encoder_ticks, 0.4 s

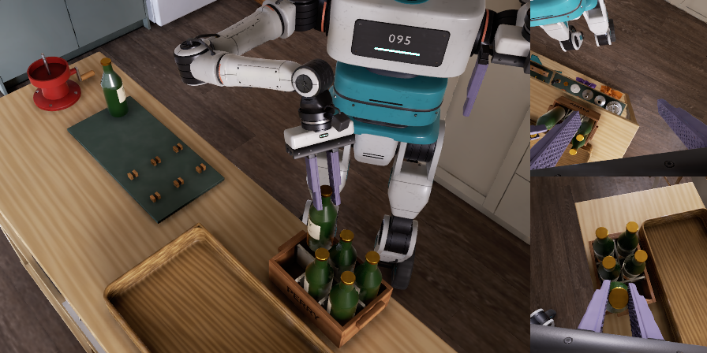R joints 87 38 -71 111 -101 87 38, 498 -88 252, 35 24 -91, 55 -83 0, 29. L joints 155 34 -124 89 140 -102 44, 390 207 460, 0 0 -100, 0 100 0, 128. Torso joints 362. Base. Camera 1216 -39 1140, -64 -16 -75, -24 97 0
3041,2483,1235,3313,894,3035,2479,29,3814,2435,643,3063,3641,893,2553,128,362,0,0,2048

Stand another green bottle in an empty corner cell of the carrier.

3028,2489,1230,3322,881,3024,2480,0,3814,2435,643,3064,3641,893,2553,128,362,0,0,2048
